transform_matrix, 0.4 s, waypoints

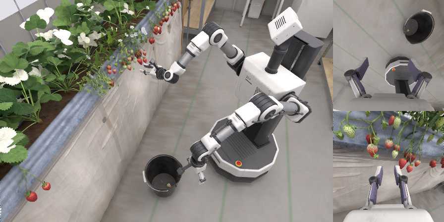R 663 -414 937, 40 -89 -20, -83 -45 33, 30. L 679 248 745, 0 0 -100, 0 -100 0, 96. Camera 1018 608 1752, -30 -59 -75, -89 45 0
right matrix: 0.386 -0.829 0.405 0.663 -0.033 -0.451 -0.892 -0.414 0.922 0.331 -0.202 0.937; gripper: 0.030
left matrix: 1.000 0.000 -0.001 0.679 0.000 -1.000 0.000 0.248 -0.001 0.000 -1.000 0.745; gripper: 0.096

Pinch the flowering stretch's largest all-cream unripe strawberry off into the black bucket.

right matrix: 0.372 -0.876 0.306 0.665 -0.048 -0.347 -0.937 -0.447 0.927 0.334 -0.171 0.953
left matrix: 1.000 0.000 -0.001 0.680 0.000 -1.000 0.001 0.248 -0.001 -0.001 -1.000 0.745
